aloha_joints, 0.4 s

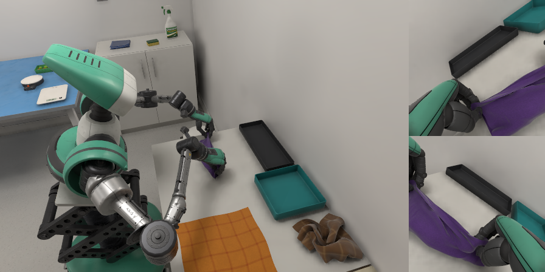R joints 86 60 -64 134 53 -77 66, 508 -111 31, 0 15 -99, 99 12 2, 0, tips 7 51 120, 21 50 125, 3 61 128, -13 48 122, -28 50 109. L joints 71 46 -48 130 44 -89 61, 524 90 36, 1 -14 -99, -100 9 -2, 0, tips 17 -49 120, 18 -62 126, 5 -54 123, -12 -53 121, -28 -54 109. Torso joints 88. Base. Camera 331 -846 802, 15 77 -63, 97 -24 -5
[1.245, 0.809, -0.845, 2.262, 0.775, -1.558, 1.068, 0.00, 0.017, -0.049, 0.120, 0.018, -0.062, 0.126, 0.005, -0.054, 0.123, -0.012, -0.053, 0.121, -0.028, -0.054, 0.109, 1.502, 1.050, -1.125, 2.331, 0.928, -1.340, 1.160, 0.00, 0.007, 0.051, 0.120, 0.021, 0.050, 0.125, 0.003, 0.061, 0.128, -0.013, 0.048, 0.122, -0.028, 0.050, 0.109, 0.088, 0.000, 0.000, 0.000]

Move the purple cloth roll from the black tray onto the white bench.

[1.238, 0.815, -0.845, 2.257, 0.768, -1.549, 1.065, 0.00, 0.019, -0.069, 0.109, 0.020, -0.039, 0.117, 0.005, -0.049, 0.121, -0.012, -0.053, 0.121, -0.028, -0.054, 0.109, 1.498, 1.056, -1.126, 2.330, 0.926, -1.335, 1.155, 0.00, 0.019, 0.074, 0.107, 0.020, 0.034, 0.116, 0.005, 0.045, 0.121, -0.013, 0.048, 0.122, -0.028, 0.049, 0.109, 0.088, 0.000, 0.000, 0.000]
